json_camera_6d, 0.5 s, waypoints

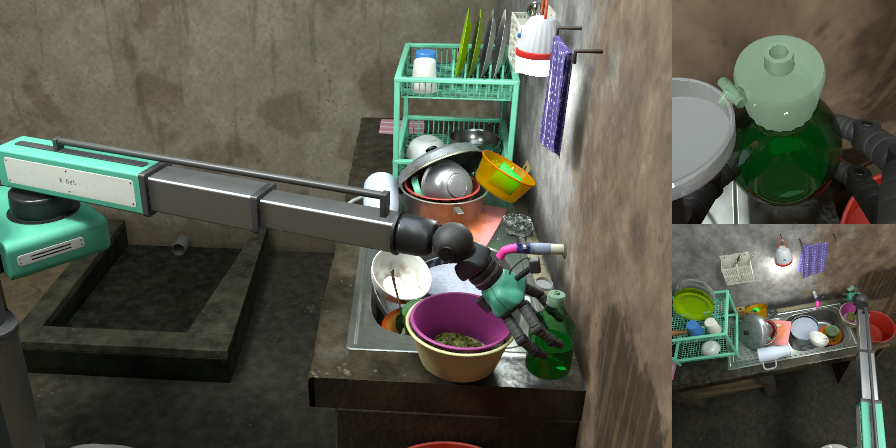R 387 200 1386, 73 68 12, -26 43 -87, 68, tips 18 -43 146, 18 42 146, -18 41 146, -18 -42 146. Camera 883, -1 -90 -44
{"arm": {"position": [0.387, 0.200, 1.386], "rotation": [0.635, -0.600, -0.487, -0.260, 0.428, -0.866], "gripper": 0.068, "thumb": [0.018, -0.043, 0.146], "index": [0.018, 0.042, 0.146], "middle": [-0.018, 0.041, 0.146], "ring": [-0.018, -0.042, 0.146]}}

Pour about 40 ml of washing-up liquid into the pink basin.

{"arm": {"position": [0.385, 0.165, 1.368], "rotation": [0.633, -0.601, -0.488, -0.260, 0.429, -0.865], "gripper": 0.055, "thumb": [0.018, -0.032, 0.145], "index": [0.018, 0.025, 0.144], "middle": [-0.018, 0.022, 0.143], "ring": [-0.018, -0.024, 0.144]}}
